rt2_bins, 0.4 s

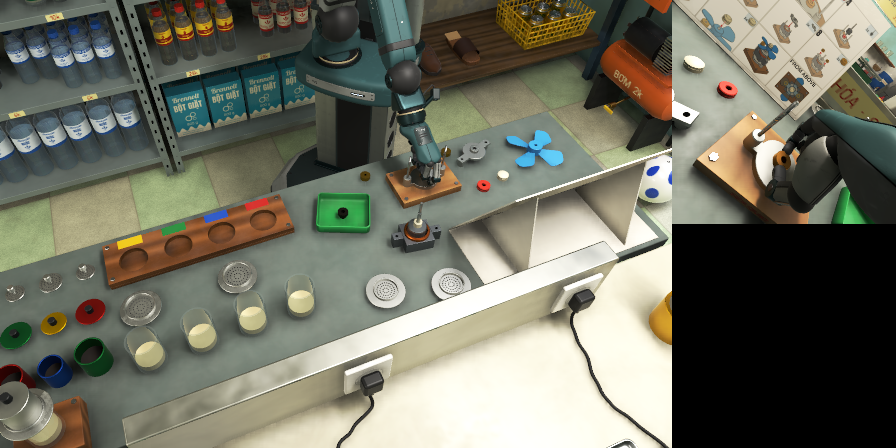R 395 374 830, 2 1 -100, 68 73 3, 9, tips 18 29 107, 18 63 108, 7 44 63. Base. Camera 1287 560 1784, -56 -26 -79, -42 91 0

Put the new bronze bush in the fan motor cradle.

0 128 128 125 128 128 128 230 128 126 130 128 132 130 128 128 128 128 128 128
